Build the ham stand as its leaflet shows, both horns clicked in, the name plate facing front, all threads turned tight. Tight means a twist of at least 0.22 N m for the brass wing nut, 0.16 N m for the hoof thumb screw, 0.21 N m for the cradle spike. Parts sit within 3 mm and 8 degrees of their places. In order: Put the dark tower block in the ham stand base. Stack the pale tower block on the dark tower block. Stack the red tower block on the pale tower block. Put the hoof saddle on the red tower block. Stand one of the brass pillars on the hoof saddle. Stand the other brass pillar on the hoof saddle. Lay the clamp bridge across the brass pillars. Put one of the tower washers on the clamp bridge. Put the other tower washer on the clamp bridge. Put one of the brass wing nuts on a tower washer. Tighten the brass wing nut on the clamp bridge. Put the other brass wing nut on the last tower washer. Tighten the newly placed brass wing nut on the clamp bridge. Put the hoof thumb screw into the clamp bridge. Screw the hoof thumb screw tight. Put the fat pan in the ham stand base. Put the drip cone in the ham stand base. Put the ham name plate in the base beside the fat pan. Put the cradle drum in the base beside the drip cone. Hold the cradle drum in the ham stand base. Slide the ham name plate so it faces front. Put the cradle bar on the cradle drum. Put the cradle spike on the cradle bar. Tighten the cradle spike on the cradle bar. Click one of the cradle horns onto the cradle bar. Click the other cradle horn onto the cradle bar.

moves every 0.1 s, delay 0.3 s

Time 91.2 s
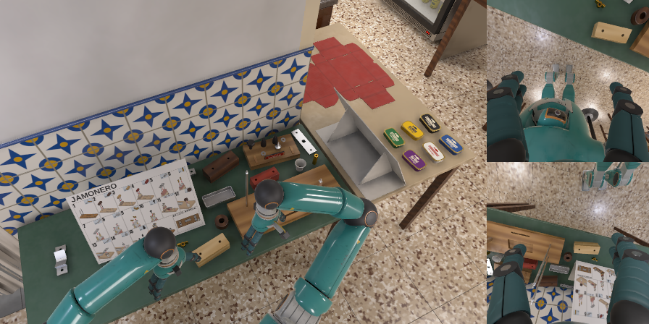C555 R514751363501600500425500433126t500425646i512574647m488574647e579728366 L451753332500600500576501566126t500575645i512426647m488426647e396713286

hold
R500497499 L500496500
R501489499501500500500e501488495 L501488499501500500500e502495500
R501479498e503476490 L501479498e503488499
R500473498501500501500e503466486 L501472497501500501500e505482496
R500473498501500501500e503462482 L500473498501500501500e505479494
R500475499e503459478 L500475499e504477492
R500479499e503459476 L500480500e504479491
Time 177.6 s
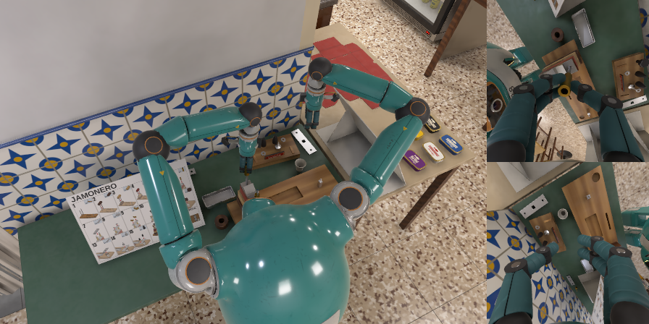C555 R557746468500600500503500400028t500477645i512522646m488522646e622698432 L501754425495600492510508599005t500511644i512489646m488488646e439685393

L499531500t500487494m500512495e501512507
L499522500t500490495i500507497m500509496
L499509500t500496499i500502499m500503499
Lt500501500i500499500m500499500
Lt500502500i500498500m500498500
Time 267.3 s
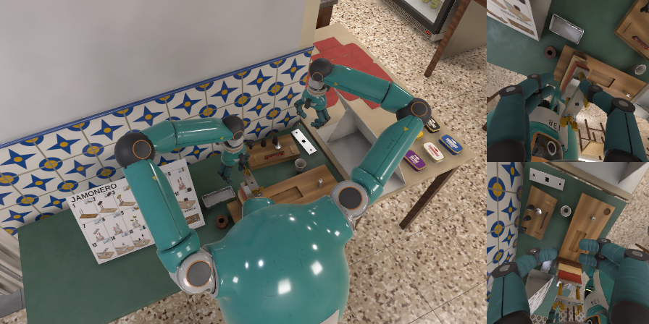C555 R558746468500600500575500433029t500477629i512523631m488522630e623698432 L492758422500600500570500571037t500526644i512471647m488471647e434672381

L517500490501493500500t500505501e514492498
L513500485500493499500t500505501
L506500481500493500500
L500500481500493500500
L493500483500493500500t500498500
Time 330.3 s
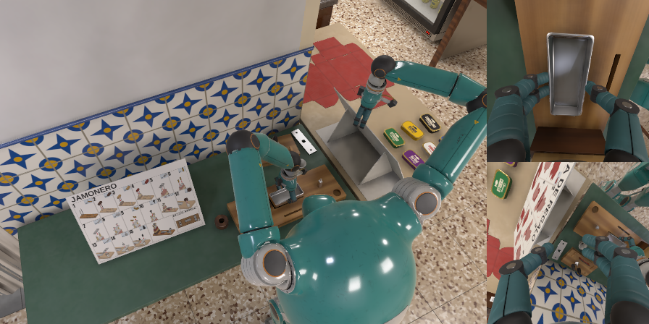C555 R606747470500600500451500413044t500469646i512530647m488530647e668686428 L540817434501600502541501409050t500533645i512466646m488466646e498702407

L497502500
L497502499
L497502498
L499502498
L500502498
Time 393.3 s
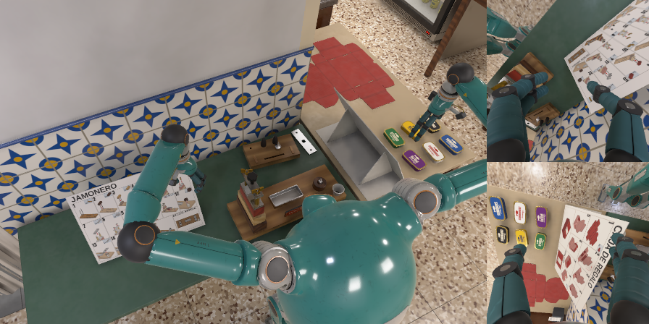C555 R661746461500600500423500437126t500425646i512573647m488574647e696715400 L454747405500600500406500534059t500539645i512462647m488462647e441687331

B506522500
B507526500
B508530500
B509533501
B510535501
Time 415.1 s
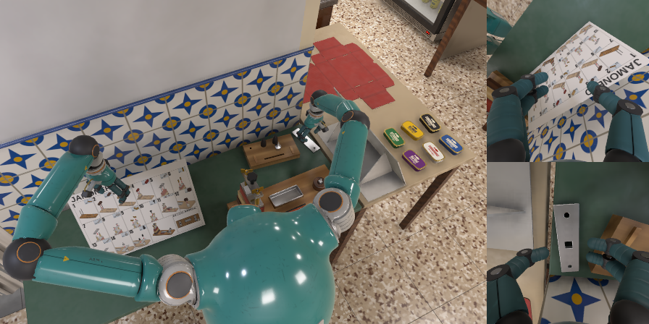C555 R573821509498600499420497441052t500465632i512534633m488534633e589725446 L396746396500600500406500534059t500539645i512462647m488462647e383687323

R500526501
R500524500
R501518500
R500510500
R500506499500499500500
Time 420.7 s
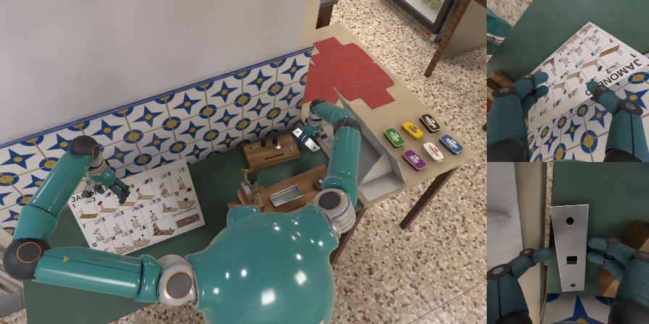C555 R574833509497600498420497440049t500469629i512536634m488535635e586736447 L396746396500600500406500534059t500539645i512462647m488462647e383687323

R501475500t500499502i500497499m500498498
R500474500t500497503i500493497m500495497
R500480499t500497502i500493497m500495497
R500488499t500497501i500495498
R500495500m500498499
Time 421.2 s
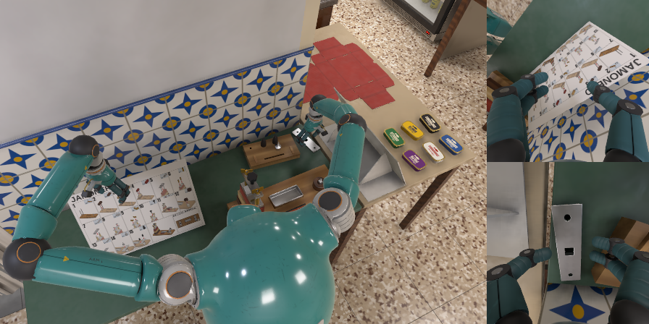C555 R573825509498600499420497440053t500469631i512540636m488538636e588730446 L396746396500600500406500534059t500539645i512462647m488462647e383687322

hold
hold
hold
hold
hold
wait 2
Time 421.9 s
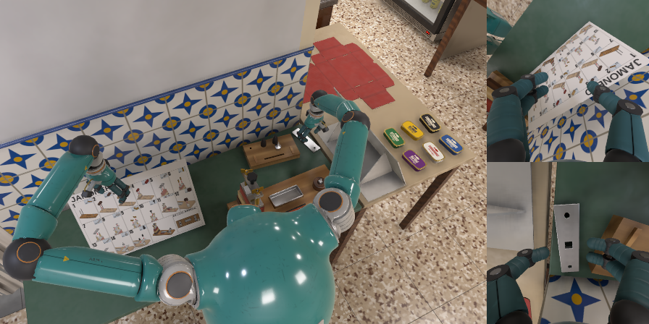C555 R573821509498600499420497440052t500465632i512534634m488534633e590726445 L396746396500600500406500534059t500539645i512462647m488462647e383687323

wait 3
R501508500
R501517500
R500525500
R500526501
R500524500
R501518500
R500510500
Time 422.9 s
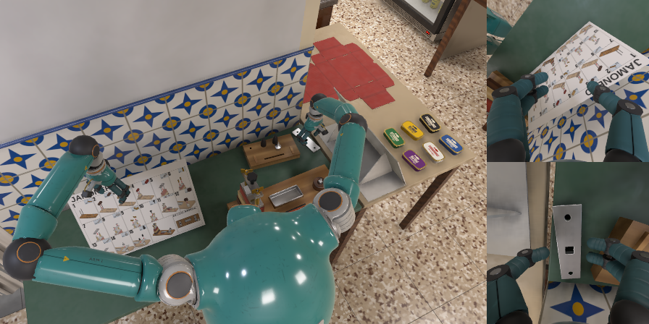C555 R574827509498600499420497440052t500465632i512534634m488534633e588730446 L396746396500600500406500534059t500539645i512462647m488462647e383687323

Rt500499501
Rt500504499i500495498m500495498
hold
Rt500505499i500495498m500495498
Ri500501500m500501500
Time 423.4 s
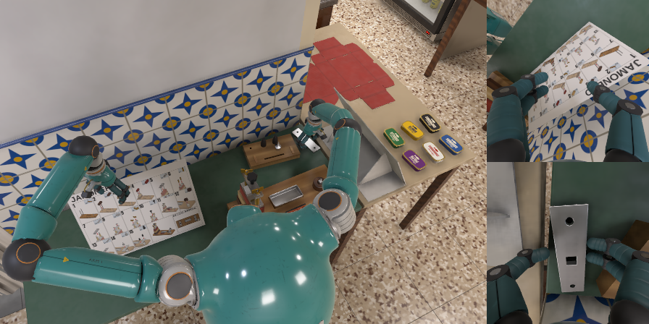C555 R574833509498600499420498440051t500466631i512534633m488534633e586736447 L395746396500600500406500534059t500539645i512462647m488462647e383687323

Rm500502501
Rt500508500
Rt500506500
Rt500504500
Rt500497500i500499500m500499500
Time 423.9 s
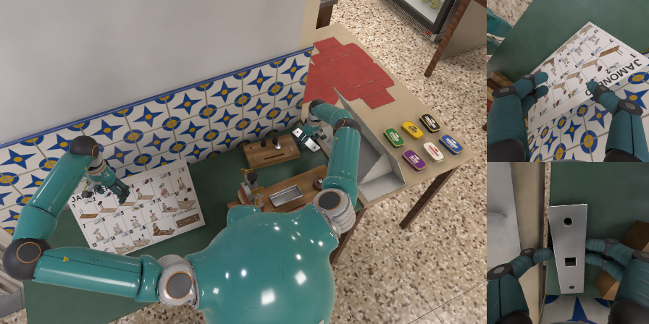C555 R573834509498600499420497440044t500470629i512531631m488531631e586736447 L395747396500600500406500534059t500539645i512462647m488462647e383687323

Rt500502498i500494498m500495498
Rt500508496i500489497m500490497
Rt500514494i500487496m500487496
Ri500489497m500489497
Ri500489497m500489497
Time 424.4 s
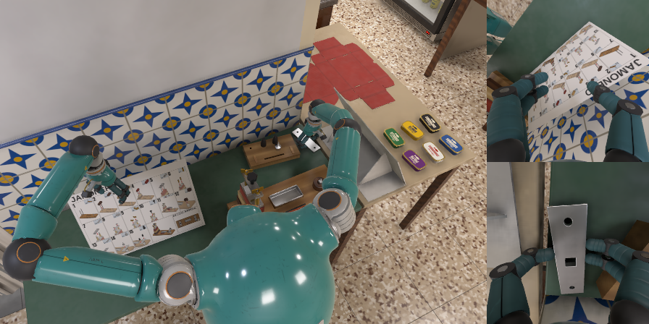C555 R573834509497600499420497440039t500474628i512530630m488531630e586737447 L396746396500600500406500534059t500539645i512462647m488462647e383687323

Rt500513495
hold
hold
hold
R501501499
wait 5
Rt500507497i500494498m500494498
Rt500501500i500499500m500499500
Rt500498500i500501500m500501500
Rt500497500i500503501m500503501
Rt500496501i500504504m500504504
Rt500496501i500504505m500504505
Ri500504505m500504505
Ri500504504m500504504
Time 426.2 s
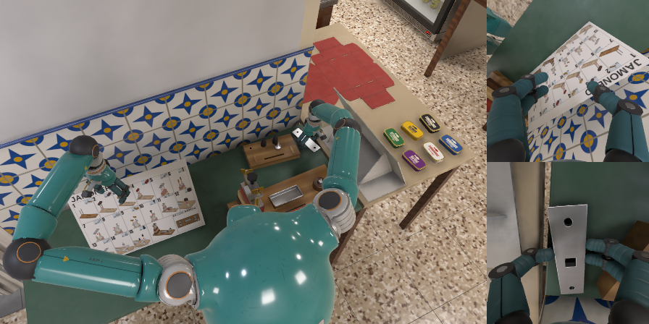C555 R574834509498600499420497440041t500473628i512531630m488531630e586736447 L396746396500600500406500534059t500539645i512462647m488462647e383687323

Ri500505504m500505504
R499505499
Ri500506504m500506503
Rm500506503
Ri500507503m500507503
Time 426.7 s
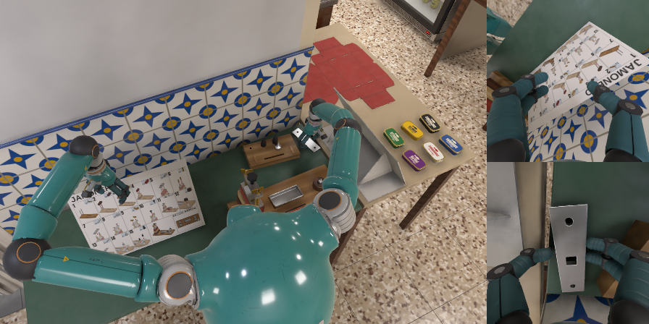C555 R574833509497600499420497440045t500470629i512532634m488532634e586736447 L396747396500600500406500534059t500539645i512462647m488462647e383687323

hold
Ri500508503m500507502
hold
Ri500508503m500508502
hold
Ri500509503
hold
Ri500509503
Ri500509503
hold
Ri500509503m500505502
hold
hold
Rm500504502
hold
hold
hold
hold
Rm500503502
hold
hold
hold
hold
Rm500503501
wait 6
Rm500502501
hold
hold
hold
Ri500507503
R498502498
R498495498
R499485500i500506502m500501500e502483500
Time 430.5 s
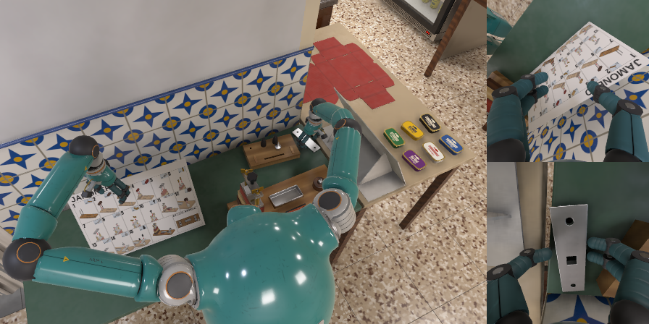C555 R574833509497600498420497440049t500470629i512535635m488535635e586736447 L396746396500600500406500534059t500539645i512462647m488462647e383687323

R500475501t500499502i500500499m500497498
R500474500t500497502i500494496m500497497
R501481499t500496502i500493496
R500488500m500499499
R500495500
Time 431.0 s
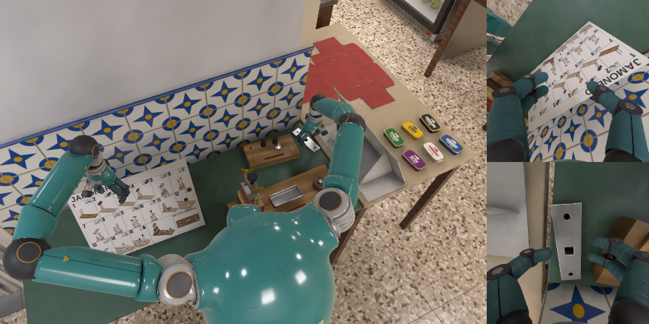C555 R573825509498600499420497440052t500469630i512540637m488536635e588730446 L396746396500600500406500534059t500539645i512462647m488462647e383687322

hold
hold
R498509499t500500501i500499500m500499500
R497518498499499500500t500500499
R498524498t500500499
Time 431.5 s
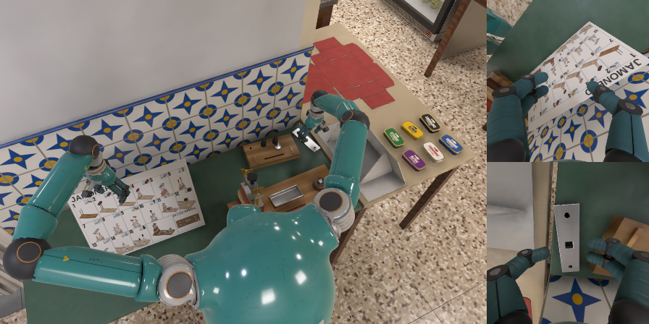C555 R574821509498600499420497440052t500465632i512534633m488534633e589725446 L396746396500600500406500534059t500539645i512462647m488462647e383687323

R499525499i500500499
R499522500
R500518500
R501510500501500499500t500500501
Rt500500501
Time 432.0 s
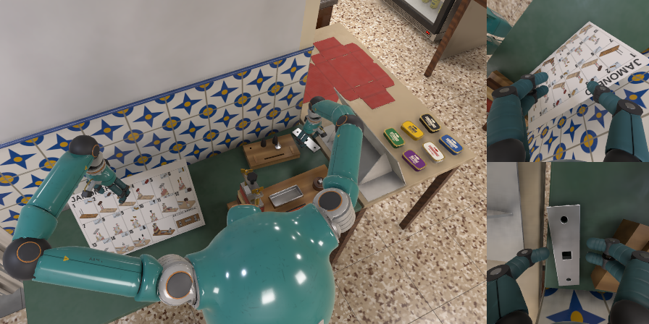C555 R573831508498600498421497439051t500465631i512533633m488533633e587732447 L396746396500600500406500534059t500539645i512462647m488462647e383687323

Rt500505499i500495498m500496498
hold
Ri500495499m500496498
Ri500495500m500496500
Rt500507500i500495500m500495500
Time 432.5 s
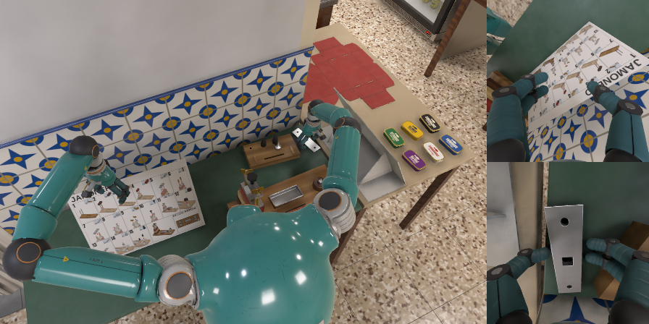C555 R573834508499600499421498439047t500468630i512532631m488532632e585735447 L395746396500600500406500534059t500539645i512462647m488462647e383687323

Rt500502500i500495500m500495500
Rt500501500i500499500m500495500
R499502499t500505498i500495498m500495498
Rt500512495i500491496m500491496
Rt500517493i500487495m500488495
hold
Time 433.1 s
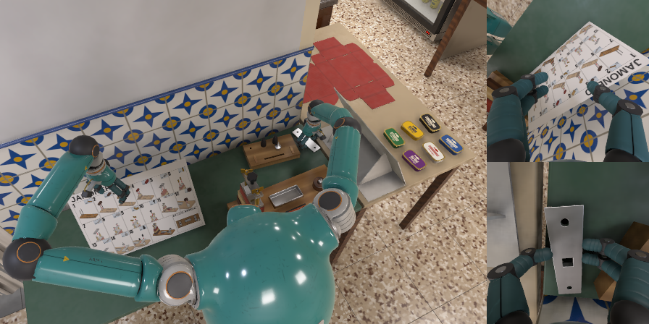C555 R573834508499600499421498439039t500470630i512526631m488526631e585735447 L396746396500600500406500534059t500539645i512462647m488462647e383687323

Rm500488495
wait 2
R499500499
hold
R500499500
R500498500
R500496500
R500495500
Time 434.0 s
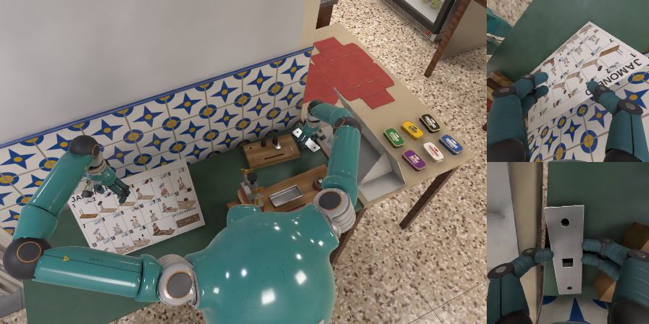C555 R573834508499600499421498439036t500472629i512525630m488526630e585735447 L396746396500600500406500534059t500539645i512462647m488462647e383687323

hold
R500497500
hold
hold
R500495500
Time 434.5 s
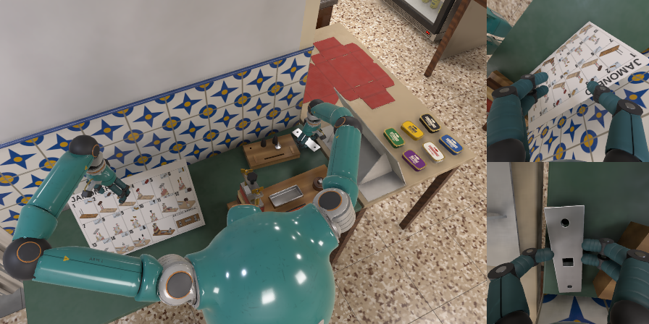C555 R573833508499600498421498439036t500472629i512526630m488526630e586734447 L396746396500600500406500534059t500539645i512462647m488462647e383687323

R500492500
R500489500
R500487499
R500486500
R500487500
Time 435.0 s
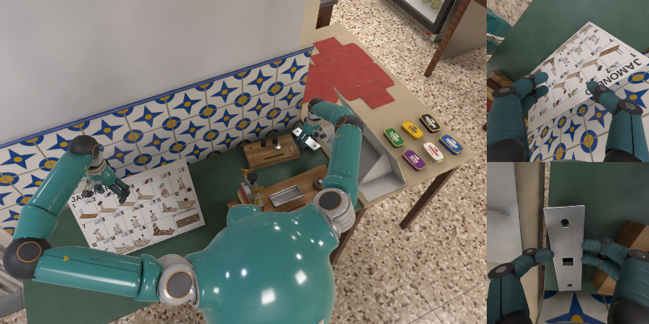C555 R573831508499600499421498439036t500472629i512526630m488526631e586733447 L396746397500600500406500534059t500539645i512462647m488462647e383687323

R500493499
hold
R500499500
R500499500500500501500
hold
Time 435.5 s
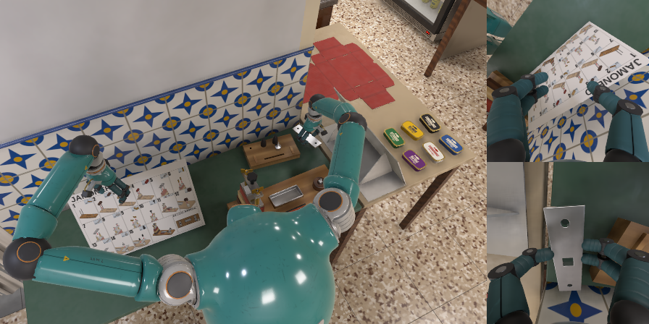C555 R573826508499600498421498439036t500472629i512526630m488526631e588728446 L396746397500600500406500534059t500539645i512462647m488462647e383687323

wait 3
R500498500
R500497500
hold
hold
R500499500
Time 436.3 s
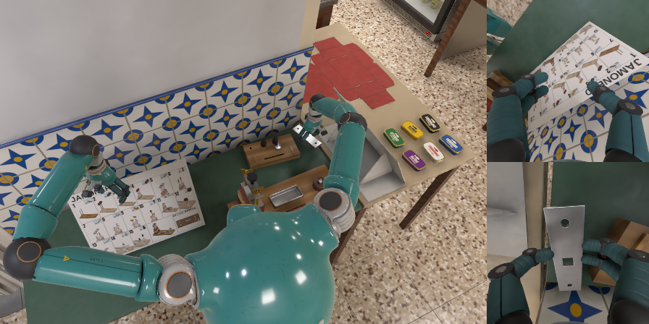C555 R573826508498600498421497439036t500472629i512526630m488526631e588729446 L396746397500600500406500534059t500539645i512462647m488462647e383687323

hold
R500493499
R500481497
R501470488
R502464472501503500500
R503469457501505501500
R504479444501506502500
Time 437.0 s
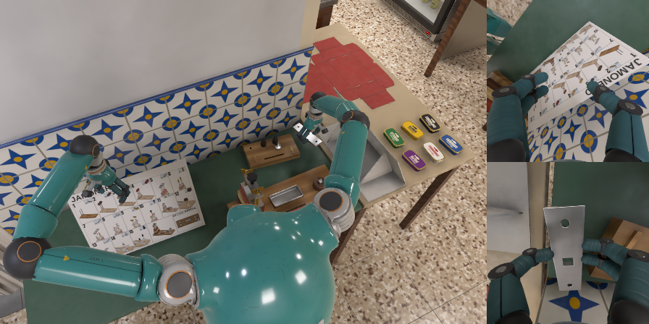C555 R573821507498600498421498439036t500472629i512526630m488526631e589726446 L396746397500600500406500534059t500539645i512462647m488462647e383687323

R504489438501507501500e545481463
R503493436501508501500e545492460
R503493437502507501500
R504493437502507501500
R503494439501507502500
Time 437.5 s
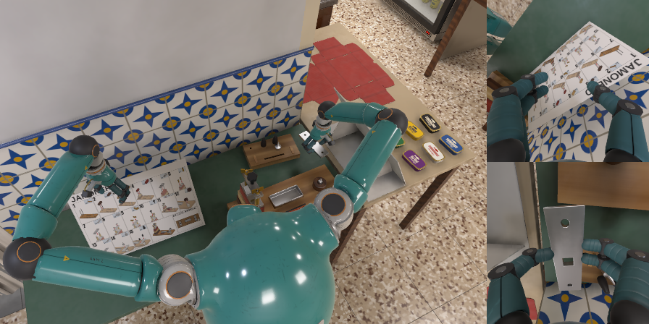C555 R575809481497600502415499448036t500472629i512526630m488526631e610708431 L396746397500600500406500534059t500539645i512462647m488462647e383687323

R504496441500506501500
R503500452500504501500
R502504467500503500500
R501505481500501500500
hold
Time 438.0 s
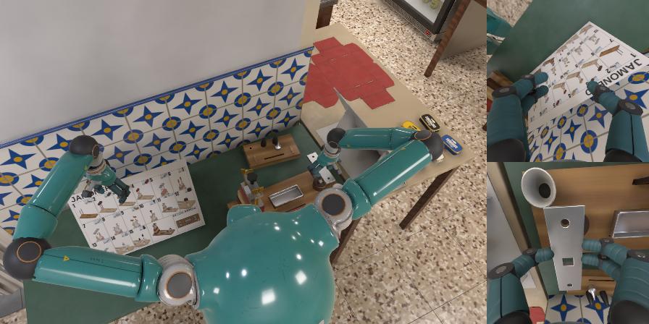C555 R578806449496600506409499458036t500472629i512526630m488526631e629707409 L396746396500600500406500534059t500539645i512462647m488462647e383687323

hold
hold
hold
hold
R499499500499500497500
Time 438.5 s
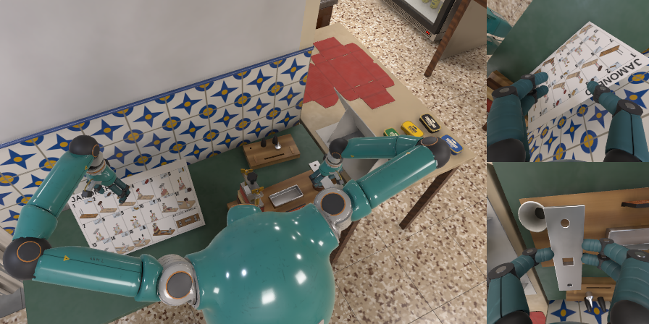C555 R578808442496600506408499460036t500472629i512526630m488526631e632708403 L396746397500600500406500534059t500539645i512462647m488462647e383687323

R499499500499499495500
R499500500499498494500
R498501499498499495500
R497507500498499494500
R497513501498500494500
R498512501499500496500
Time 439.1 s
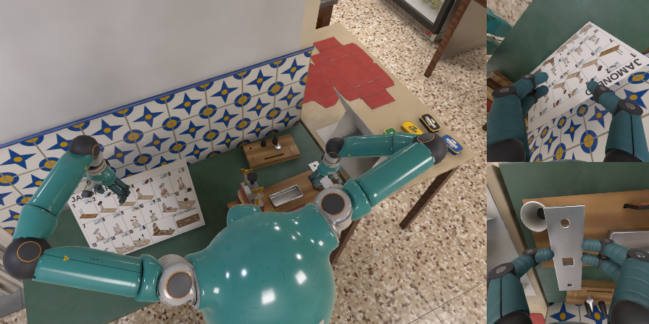C555 R578808442502600505409503458036t500472629i512526630m488526631e630708407 L396746397500600500406500534059t500539645i512462647m488462647e383687323

R499508500
R500504499
R501502499500500500500
R502500499
R503500499
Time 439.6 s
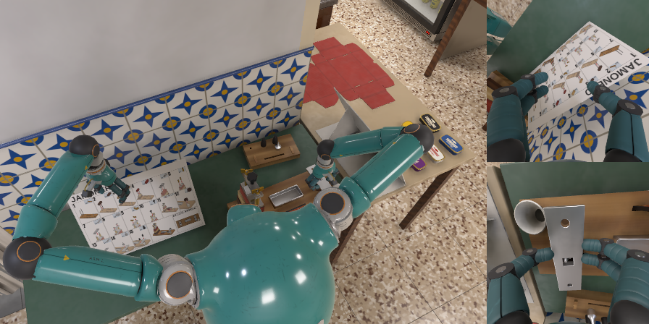C555 R577814443509600502410509458036t500472629i512526630m488526631e625709416 L396747397500600500406500534059t500539645i512462647m488462647e383687323

R504500499
R503500499501500501500
R502500499502500505500
R502500499504500509500
R501500499504500509500
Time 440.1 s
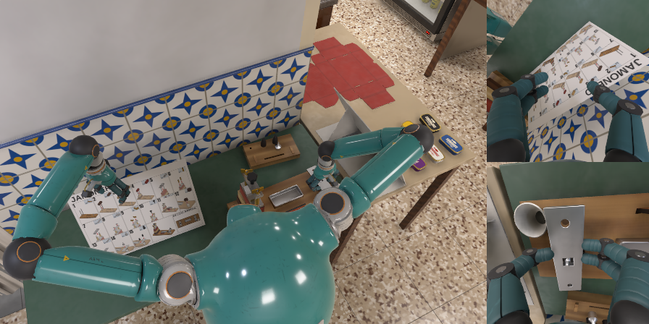C555 R578815442509600502410509458036t500473629i512526630m488526631e625709416 L396747397500600500406500534059t500539645i512462647m488462647e383687323

R500501500503500506500t500516492i500488496m500487494
R500500500501500503500
hold
hold
hold
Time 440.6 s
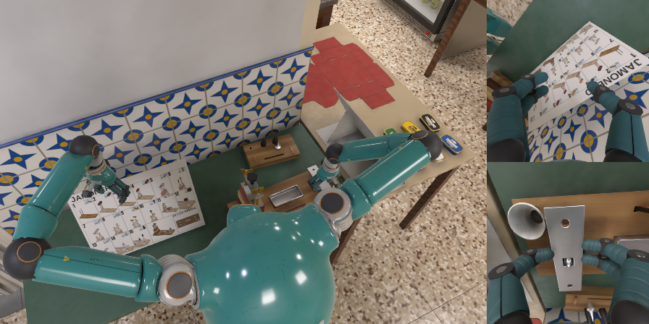C555 R578816442498600506409501458036t500473629i512526630m488526631e629709410 L396746396500600500406500534059t500539645i512462647m488462647e383687323

R500501500
R500505500t500512494i500490497m500490496
Rt500504498i500497499m500496499
Rt500499500i500501500m500501500
Rt500498500i500502500m500502500
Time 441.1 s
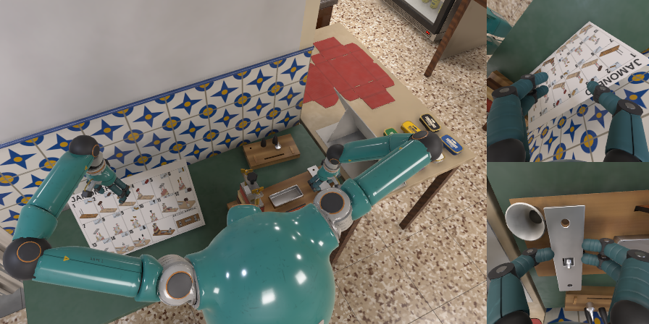C555 R578817442497600506409500458036t500473629i512526630m488526631e629709410 L396746396500600500406500534059t500539645i512462647m488462647e383687323

Rt500497500i500503500m500503500
Rt500496500i500504500m500504500
Rt500493503i500507503m500507503
Rt500496503i500505503m500507503
Rm500504502
Rm500501500
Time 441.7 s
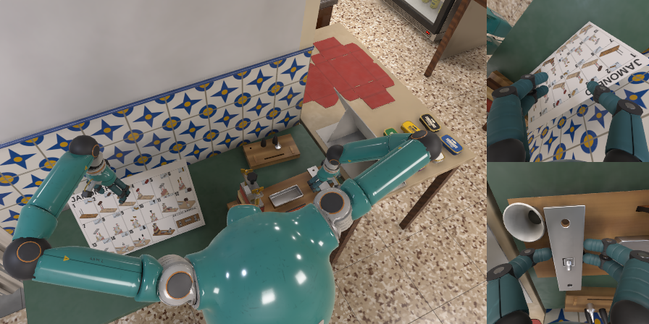C555 R578817442497600506409500458044t500468629i512530630m488530631e629709410 L396747396500600500406500534059t500539645i512462647m488462647e383687323

hold
R500499500m500499500
R500498500
hold
R500499500
hold
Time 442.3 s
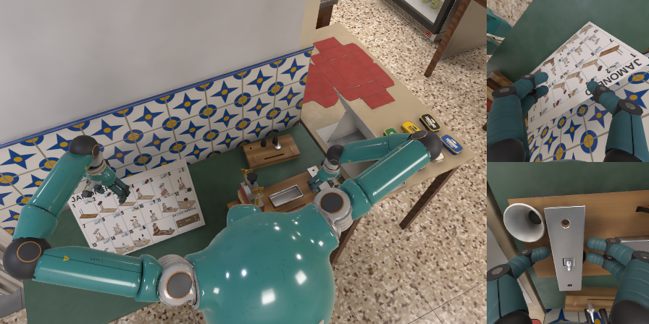C555 R578817442497600506409500458052t500465632i512534633m488534633e629709410 L396746396500600500406500534059t500539645i512462647m488462647e383687323

hold
R499490500
R499481500
R500478499
R500481499
R500489500
R500496501500500501500
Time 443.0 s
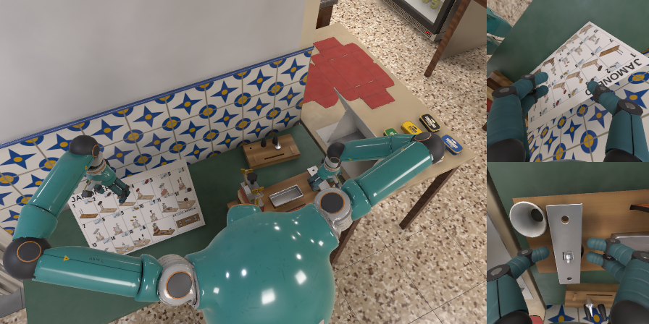C555 R578812442497600507409500458052t500465632i512534633m488534634e630708407 L396746397500600500406500534059t500539645i512462647m488462647e383687323

hold
hold
hold
Rt500495505i500505505m500505505
Rt500483512i500517512m500518512
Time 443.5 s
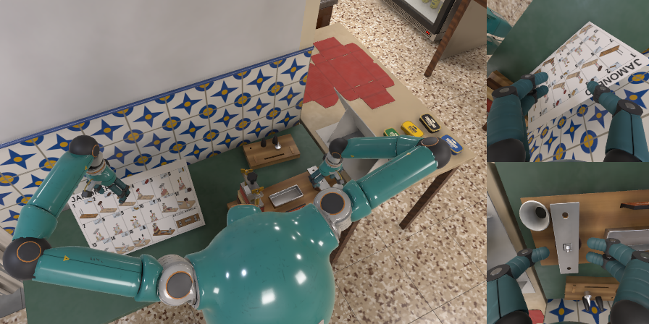C555 R578807442496600507409499458052t500465632i512534633m488534633e632708403 L396747397500600500406500534059t500539645i512462647m488462647e383687323

Rt500469513i500526513m500526513
Rt500467508i500529509m500530509
Rm500519503
Rt500488499m500510500
Ri500507499m500507499
hold
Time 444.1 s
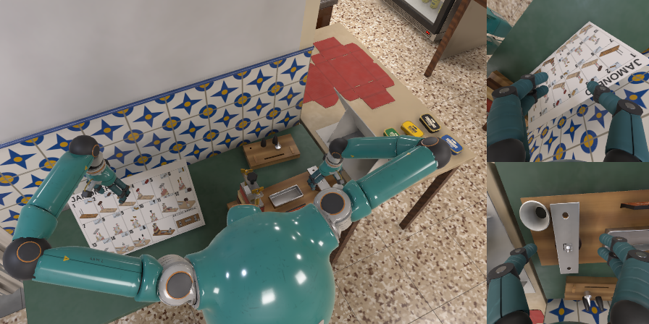C555 R578807442496600507409499458106t500437646i512560647m488560647e632708403 L396746396500600500406500534059t500539645i512462647m488462647e383687323

Rt500503500i500499499m500499499
R496500505500495500500t500513500i500489500m500488500
R491499511500488500500t500513500i500488500
R487498517499480499500t500511500i500489500m500489500
R484497521499474499500t500507500i500489500m500489500
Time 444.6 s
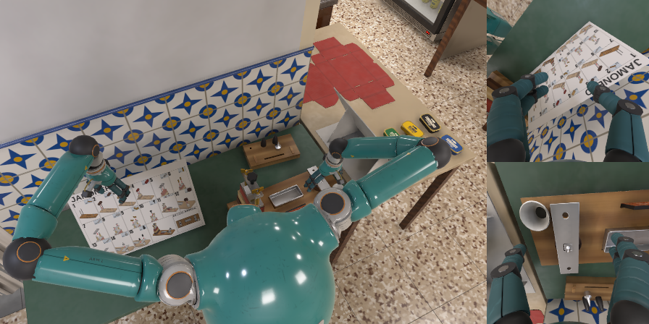C555 R578807442496600507409499458126t500426645i512572647m488573647e632708403 L396746396500600500406500534059t500539645i512462647m488462647e383687323

R483497523499469500500t500506500i500489500m500489500
R483498523500466500500t500505500i500489500m500489500
R484498521500466499500t500506500i500489500m500489500
R484498520500466499500t500507500i500489500m500489500
R485498520500465499500t500508500i500489500m500489500
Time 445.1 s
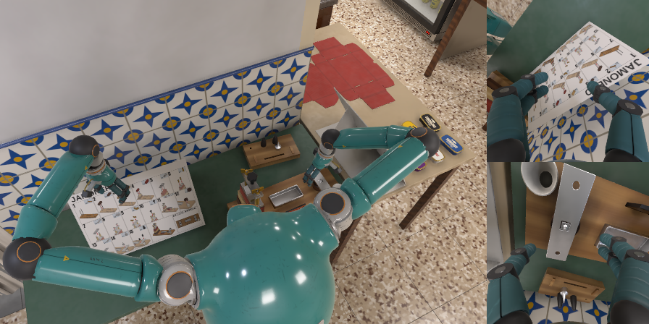C555 R570806452494600503437498422093t500443646i512552647m488553647e625708416 L396746396500600500406500534059t500539645i512462647m488462647e383687323

R486498519500465499500t500509500i500488500m500488500e483499519
R486498519500465499500t500509500i500488500m500488500e481498519
R486497518500466499500t500509500i500495500m500495500
R486497518500466499500t500509500i500494500m500495500
R486498518500465499500t500511500m500497500
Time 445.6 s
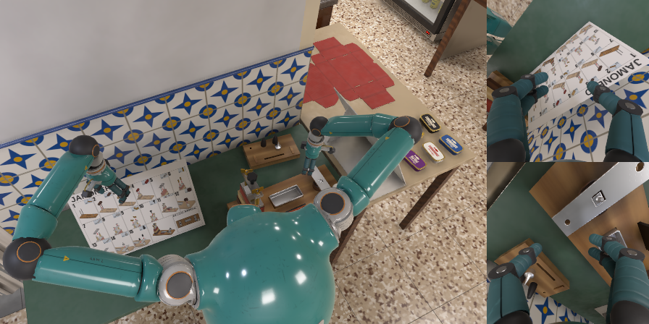C555 R562805462495600499490498401069t500452646i512538647m488538647e617708424 L396746396500600500406500534059t500539645i512462647m488462647e383687323

R486499518501466499500t500501499i500497499m500497499
R486498518501466499500t500509498i500491498m500490498
R485498518501465499500t500505500i500499500m500499500
R485498518501465499500t500510499i500494499m500494499
R486498519501466499500t500502501i500504501m500503501e481502512
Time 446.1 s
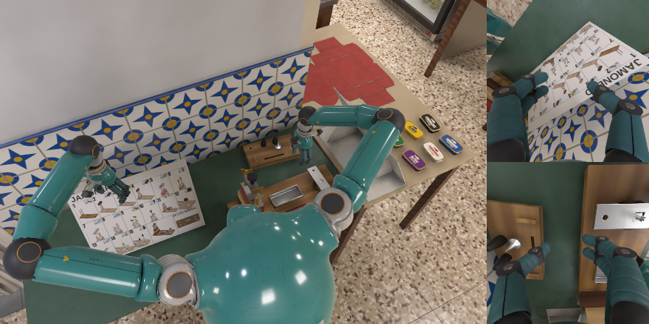C555 R555804471499600496551497414048t500465646i512529647m488530647e608710433 L396746396500600500406500534059t500539645i512462647m488462647e383687323

R485498520501466499500e480502512
R484498521501466499500e479504512
R483500522501466500500t500499500i500502500m500502500e479507512
R482501523502467500500
R482506523501470500500
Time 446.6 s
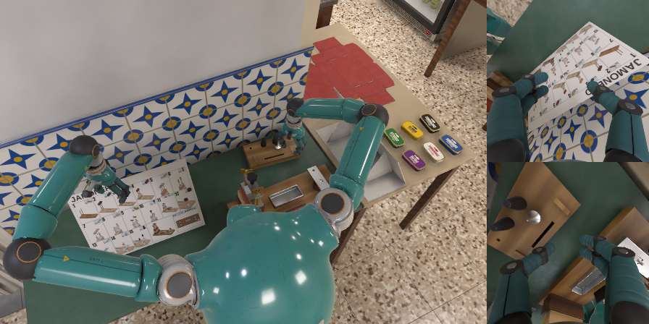C555 R546803483503600497595497468040t500471646i512528647m488527647e595712441 L396746396500600500406500534059t500539645i512462647m488462647e383687323

R486510519501479500500
R491514513501490500500
R495510506501496500500
R498504502
hold
